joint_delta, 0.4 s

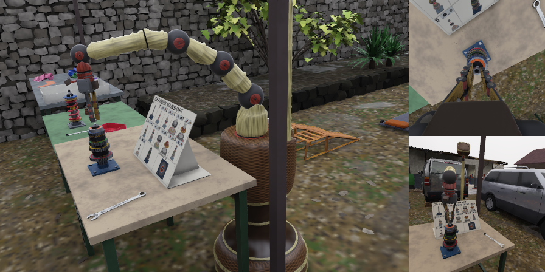R joints 16 38 11 48 0 83 -168, 758 -201 256, -1 0 -100, 46 89 0, 18. Torso joints 106. Base. Camera 985 1333 670, -42 -84 -35, -88 48 -7

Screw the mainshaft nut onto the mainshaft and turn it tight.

R499499505505500491501483 B500500500
